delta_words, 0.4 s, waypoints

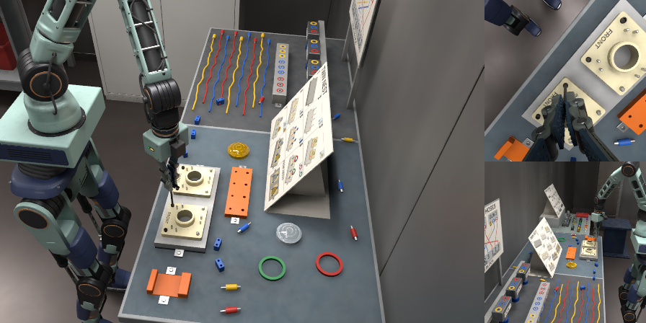R -152 863 794, -1 100 0, 65 1 76, 4. Base. Camera 1001, 3 70 71, 100 -4 0

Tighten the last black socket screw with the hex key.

R up 3 tipaway 0 close 4 B500500500
